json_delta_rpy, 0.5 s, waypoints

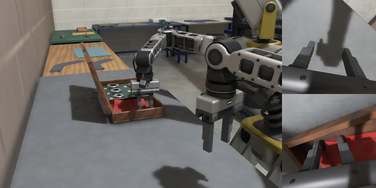R 371 -249 36, 0 0 -100, 99 -12 0, 34. L 328 245 142, 0 0 -100, 91 40 0, 58. Base. Camera 639 755 470, -23 -91 -34, -97 25 -2

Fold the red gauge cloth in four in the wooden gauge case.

{"right": {"position": {"x": 0.4, "y": -2.0, "z": -16.0}, "rotation": {"roll": 0.3, "pitch": 0.1, "yaw": 0.0}, "grip": 0.12}, "left": {"position": {"x": 0.0, "y": 0.2, "z": -0.6}}}
